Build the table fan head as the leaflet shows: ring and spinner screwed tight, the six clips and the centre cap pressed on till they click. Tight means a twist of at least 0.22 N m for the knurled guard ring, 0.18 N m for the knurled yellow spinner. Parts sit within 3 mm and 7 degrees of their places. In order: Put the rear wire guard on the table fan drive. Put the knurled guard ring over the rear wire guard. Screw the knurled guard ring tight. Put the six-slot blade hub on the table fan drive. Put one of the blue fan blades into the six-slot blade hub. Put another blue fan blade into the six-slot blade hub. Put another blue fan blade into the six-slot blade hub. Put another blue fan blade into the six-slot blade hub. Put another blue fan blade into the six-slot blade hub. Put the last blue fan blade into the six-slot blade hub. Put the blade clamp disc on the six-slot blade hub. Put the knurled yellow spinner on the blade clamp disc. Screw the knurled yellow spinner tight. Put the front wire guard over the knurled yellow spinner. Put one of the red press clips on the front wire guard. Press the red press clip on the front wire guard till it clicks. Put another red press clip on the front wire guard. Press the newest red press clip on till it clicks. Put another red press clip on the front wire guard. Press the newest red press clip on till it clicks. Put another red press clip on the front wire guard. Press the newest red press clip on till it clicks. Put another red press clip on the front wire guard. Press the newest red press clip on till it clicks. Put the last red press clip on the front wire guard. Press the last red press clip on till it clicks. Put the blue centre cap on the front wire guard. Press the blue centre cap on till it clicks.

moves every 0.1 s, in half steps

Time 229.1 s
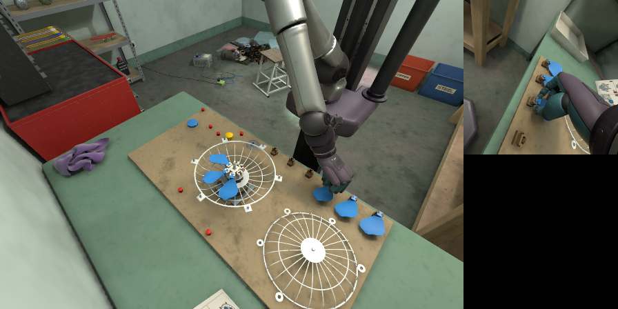C548 R575645344500600499567499426007t514530625i515560626m507543574r490541566l479539559e526526412

Ri501494500
Rt501501500i500499500
Rt502511497i502491496m499500499r500500499l500501499
Rt502517495i502486493m500500497r500500497l500500497
Ri502487494l501500497
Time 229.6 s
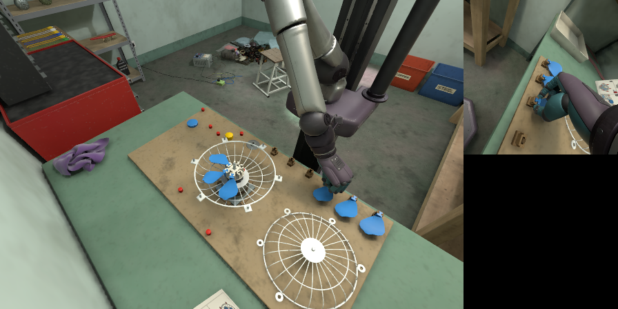C548 R575645344500600499567499426003t514531623i516555625m506544572r490540564l479539557e526526412

Rt502514496m500500497r500500497l501501497
Rm500500497r500500497l501501498
Rm500500497l500500498
Rt503517495i503484494m500500497r500500497l500500498
Rt503521493i503481492m500500497l500500498
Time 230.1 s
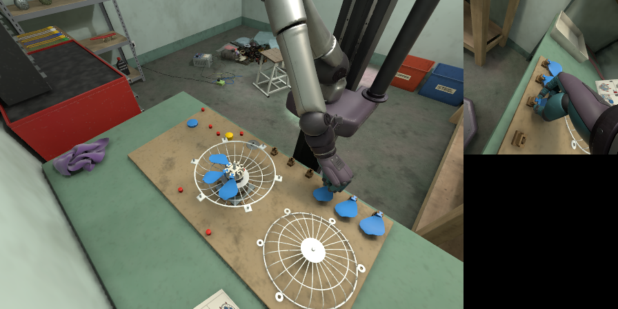C548 R575645344500600499567499426003t514532624i517555625m507544568r490540559l479540554e526526412

Rt503524492i504478490m500500497r500501497l500501498
Rt503528488i502473485m500500497l500501498
R504496508t502531486i498469482m500500497
R502494504502500502500t504531486i504472484m500501498r500501499l500501499
R502492500510500510500
